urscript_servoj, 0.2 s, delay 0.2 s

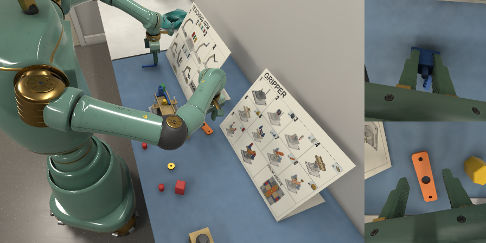R joints 82 28 -86 77 -135 100 95, 560 -163 64, -1 0 -100, -97 -24 1, 50. L joints 81 57 -94 102 101 -88 63, 470 310 42, 0 2 -100, -17 -98 -2, 19. Torso joints 286. Base. Camera 260 -754 847, 20 61 -77, 95 -31 0
servoj([1.4226, 0.4847, -1.4932, 1.3472, -2.3578, 1.7431, 1.6586]) # right
rq_move(140) # right
servoj([1.4140, 0.9947, -1.6397, 1.7733, 1.7611, -1.5356, 1.1010]) # left
rq_move(211) # left
set_torso([0.286])
set_base([0.000, 0.000, 0.0000])

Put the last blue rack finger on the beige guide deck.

servoj([1.4226, 0.4837, -1.4934, 1.3453, -2.3577, 1.7429, 1.6579]) # right
servoj([1.4992, 1.0257, -1.6228, 1.8313, 1.8670, -1.6422, 1.1500]) # left
rq_move(235) # left
set_base([0.000, 0.000, 0.0001])
